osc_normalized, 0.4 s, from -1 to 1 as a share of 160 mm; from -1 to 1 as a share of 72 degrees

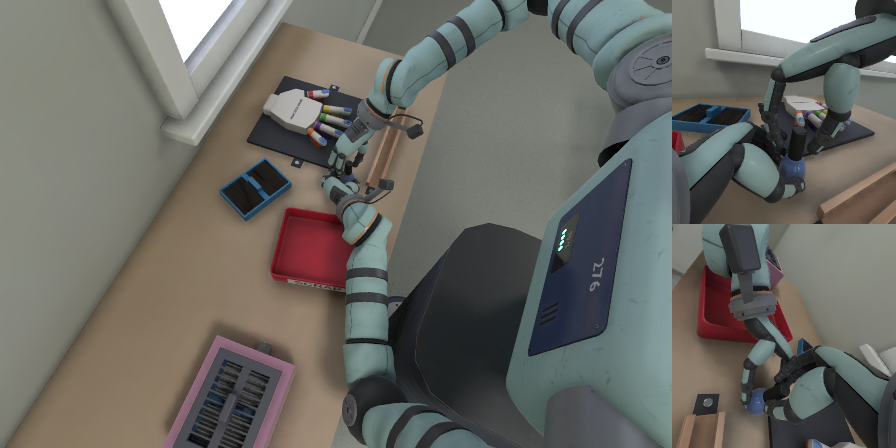R 416 -198 864, -1 1 -100, 55 83 0, 24, tips 13 21 105, 20 57 106, 5 57 105. L 415 -193 823, 2 -78 -63, -100 -3 1, 25, tips 13 -19 104, 17 -58 106, 2 -57 105. Base. Camera 268 227 1513, 15 -40 -90, -90 -44 5

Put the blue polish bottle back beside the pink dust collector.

[0.002, 0.003, 0.001, -0.003, -0.006, 0.001, 0.46, -0.001, 0.019, 0.000, -0.001, -0.020, 0.001, 0.003, -0.018, 0.002, 0.000, 0.000, 0.000, 0.000, 0.000, 0.000, 0.73, 0.000, 0.000, 0.000, 0.000, 0.000, 0.000, 0.000, 0.000, 0.000, 0.000, 0.000, 0.000]
